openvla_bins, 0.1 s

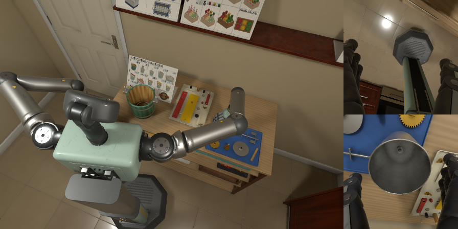R 376 50 1332, -4 53 84, -100 -10 1, 126, tips 0 -75 145, 23 74 147, 0 74 147, -23 74 147. L -512 20 1273, -3 52 85, 100 -2 5, 126, tips 0 76 145, 23 -74 147, 0 -74 147, -23 -74 147. Base. Camera 1327, 3 -53 -85

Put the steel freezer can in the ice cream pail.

128 131 132 128 128 128 255 128 128 128 128 128 128 128 128 128 128 128 128 128 128 128 128 128 128 255 128 128 128 128 128 128 128 128 128 128 128 128 128 128 128
